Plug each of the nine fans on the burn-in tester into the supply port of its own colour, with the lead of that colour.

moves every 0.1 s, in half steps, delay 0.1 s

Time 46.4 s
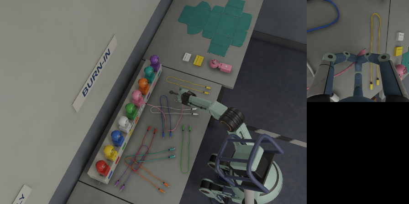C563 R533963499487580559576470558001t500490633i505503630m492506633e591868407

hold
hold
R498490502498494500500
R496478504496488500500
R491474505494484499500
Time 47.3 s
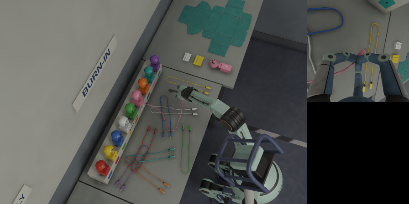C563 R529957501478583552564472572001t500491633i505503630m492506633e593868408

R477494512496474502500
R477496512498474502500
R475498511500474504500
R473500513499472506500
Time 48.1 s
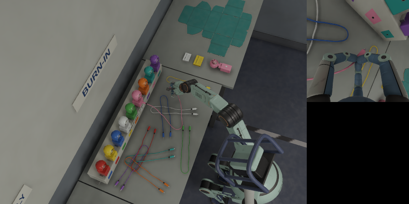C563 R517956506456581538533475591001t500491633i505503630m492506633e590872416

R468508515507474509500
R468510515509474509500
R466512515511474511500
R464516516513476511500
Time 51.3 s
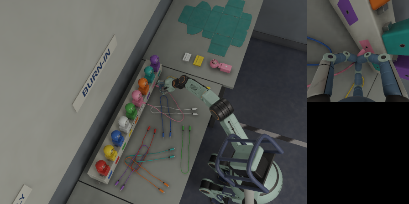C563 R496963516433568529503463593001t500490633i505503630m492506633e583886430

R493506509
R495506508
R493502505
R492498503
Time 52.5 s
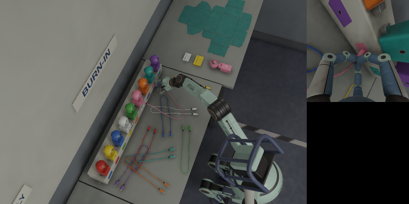C563 R493963518433568529503463593001t500490633i504503630m491506633e581889433

R496502502
R500502500
R504502496
R508500497
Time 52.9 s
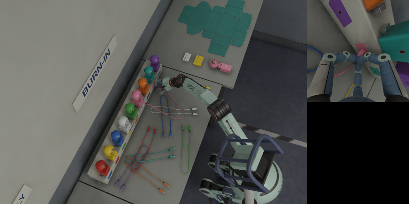C563 R493963518433568529503463593001t500491633i504503630m492506633e581889432

R506500499500502500500t500507495i494496496m510493492
Rt500508494i493496495m511492491
R500500500t500509494i492495494m512492490
Rt500510493i491494493m513491489
Rt500509494i492495494m511492491
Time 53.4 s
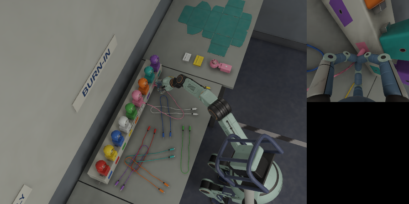C563 R494963518433568530504463593000t500491633i505503631m492506633e581888432

Rt500508495i494496495m509493492
Ri494496496
Rt500503496i498499497m505496494
Rt500496499i506503501m497500498
Rt500490500i512506502m492503499
Rt500489501i512507503m491504500
Rt500493501i508505502
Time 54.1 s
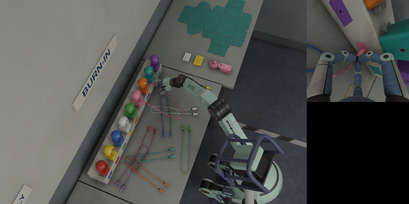C563 R494963518433568530504463593016t500483633i513507632m487508632e581888432

hold
hold
hold
R502500498
R504498496
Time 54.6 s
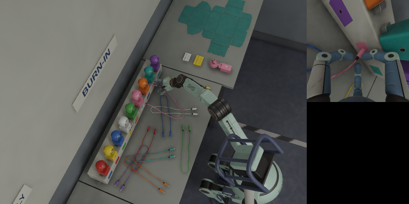C563 R494963518433568530504463593023t500480633i517510633m483510632e581888432

R519486492
R536474484502496498500
R539466476509488491500
R533464473514478485500
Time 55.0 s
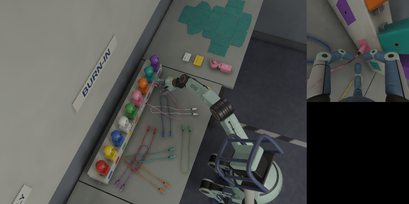C563 R500958514434569529499460592023t500480633i517510633m483510632e585882428

R523468470516474482500
R517474468516472480500
R512480465514470479500
R508482465514470481500
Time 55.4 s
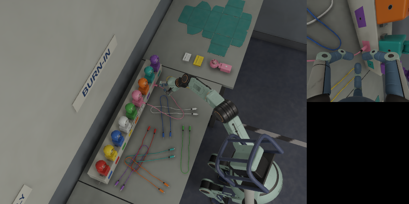C563 R504952506438575523471451582023t500480633i517510633m483510632e588877423

R506482464514470481500
R504484464514472481500
R502488464514472481500
R500488464512470481500
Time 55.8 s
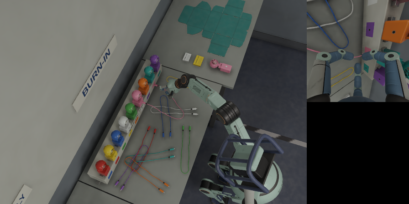C563 R505949498445581519447448567023t500480633i517510633m483510632e589874418

R498490462512470479500
R498490464512470481500
R496492461512470481500
R496494461512470481500
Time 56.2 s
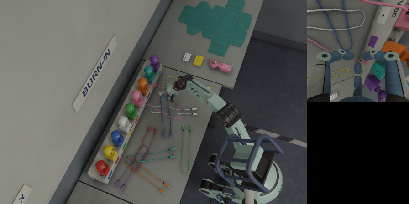C563 R505947490453587515427452549023t500480633i517510633m483510632e588873415

R494494461512470481500
R494494463512470481500
R494494461512470481500
R494496461512470481500
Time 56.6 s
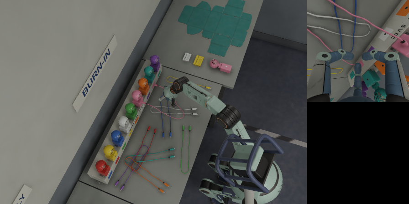C563 R504946481462591514412459526023t500480633i517510633m483510632e587872412

R492498461512468481500
R492498461512470481500
R492498463512470481500
R492498463510470481500
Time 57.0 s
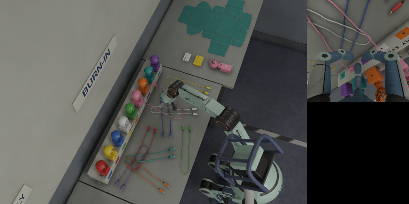C563 R503946474470594515405469504023t500480633i517510633m483510632e586871409

R490500461510470481500
R490502461512470479500
R490502461512470479500
R490502463510470481500
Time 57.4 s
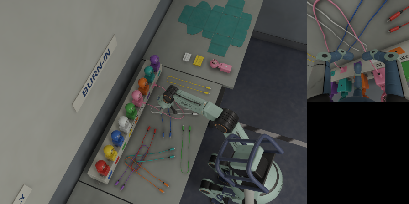C563 R501946466481597518403485480023t500480633i517510633m483510632e584872406

R488504461510470481500
R488504461512470481500
R488506463512470479500
R488506463512472479500
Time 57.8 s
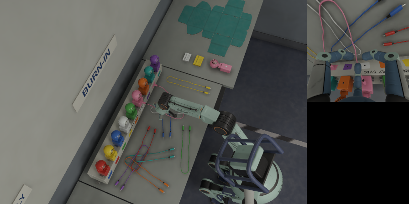C563 R498947456492597524411504455023t500480633i517510633m483510632e581872403

R488508463510472479500
R488508463512472479500
R488508463512472481500
R486510462512472479500
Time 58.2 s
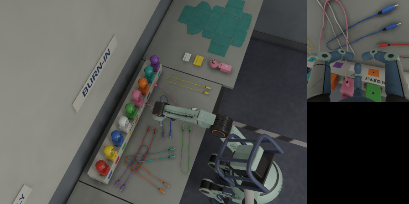C563 R496949448501595532425521438023t500480633i517510633m483510632e577874400

R486512464512472479500
R486514464512472479500
R486516464512472477500
R486518464514474477500
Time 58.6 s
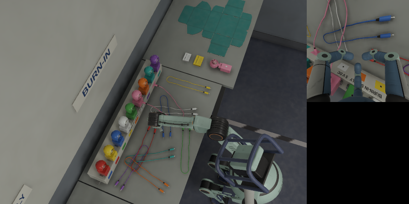C563 R493952441508591540442537428023t500480633i517510633m483510632e572877397

R483522466514474477500
R483524466514474477500
R481528468515476475500
R481534472514478477500
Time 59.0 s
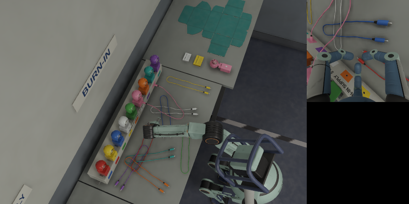C563 R489957434515583554467555424023t500480633i517510633m483510632e565882392

R480548478510484481500
R482554484505490486500
R487536493
R496512500
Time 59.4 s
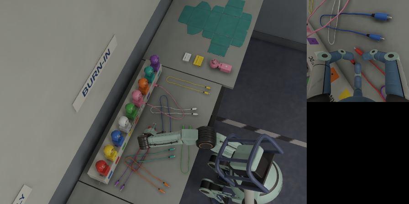C563 R486966431518580558477561424023t500480633i517510633m483510632e558889390

hold
hold
hold
R500500500
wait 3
R504506498500496498500
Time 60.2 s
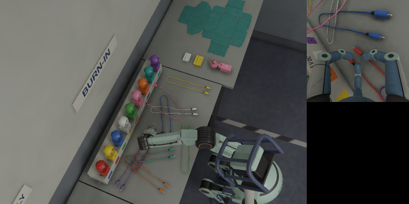C563 R486966431518580558476560424023t500480633i517510633m483510632e558889390

R506512499500492498500
R506514505
R503514508
R503514508
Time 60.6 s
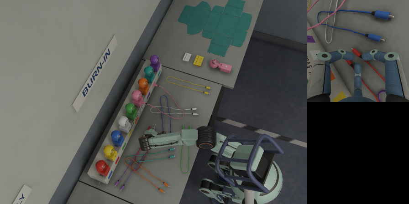C563 R487969432516580558480561423023t500480633i517510633m483510632e559888391

R501512506t500507499i495497499m504498500
R502512504
R500512502i496497500m504498500
R500508500t500504500i496498500m504497500
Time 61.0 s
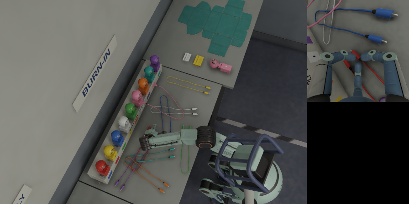C563 R488971433516580558479561423013t500487632i512507632m486508632e558889391

Rt500503500i496498500m504498500
Rt500503500i496498500m504498500
Rt500504500i496498500m505498500
Rt500499500i498499500m504498500
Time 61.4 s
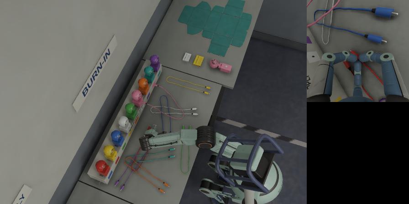C563 R488971433516580558479561423006t500490632i509505633m490506633e558889391

Rt500501499i497498498m503499498
R500502500t500502498i495497495m505498495
R500498500
R500494500t500503498i494497495m506498495
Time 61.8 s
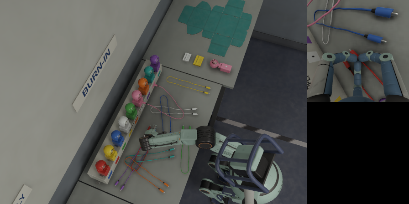C563 R488971433516580558479561423005t500490631i509505633m490505633e558889391

R500488500i493497495m507497495
R500482500i493496494
R500478500t500503499i492497495m508497495
R500474500t500503499i491496494m508497494
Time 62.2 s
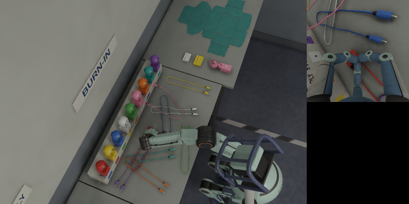C563 R488967433516580558480560423002t500493630i509504632m491504632e559888391

R500472500t500504499m509496494
R500478500t500504498i490496492m510496493
R500484500t500505498i489495492
Rt500505497i488494491m512495491
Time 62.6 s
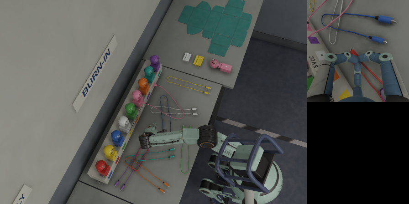C563 R488963433516580558480560423002t500494630i509504632m491504632e560886391

Ri487494490m512494491
hold
hold
hold
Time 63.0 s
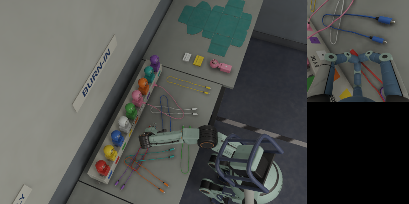C563 R488963433516580558480561423001t500494630i509504633m491504632e560886391

hold
hold
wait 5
R500466498499498506500
R502432496501492512500
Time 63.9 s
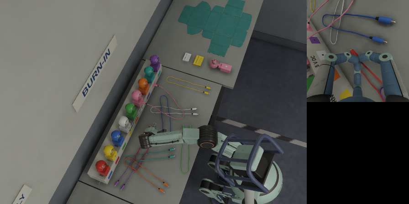C563 R487961433515580558479560423001t500494630i509504633m491504632e562885391

R507406493504482517500
R507400489506474517500
R505398486507470515500
R506402484509468515500
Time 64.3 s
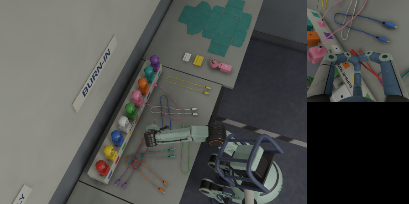C563 R488939430494578562485561422001t500494629i509504633m491504632e577872389

R506408484511468515500
R508408483511468515500
R508412483511468515500
R508414483511468515500
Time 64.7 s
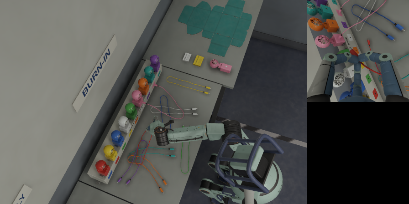C563 R489919427470571564497566425001t500494629i509504633m491504633e594863388

R508412483513468515500
R506412482514470518500
R506412482516470518500
R506412482516470516500
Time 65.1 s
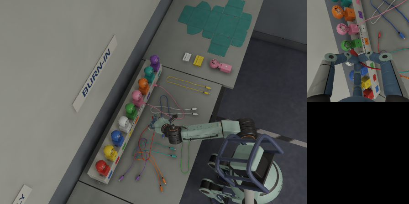C563 R489902423450561561504572431001t500494629i509504633m491504633e609858388

R508410483516472516500
R506406482518472518500
R506404481520472518500
R506404482520474518500
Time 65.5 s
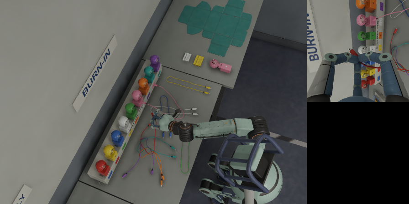C563 R490882419431546556508582443001t500494629i509504633m491504632e622856389

R506402482522476520500
R506396482522478520500
R506396482522480520500
R506394484524480521500
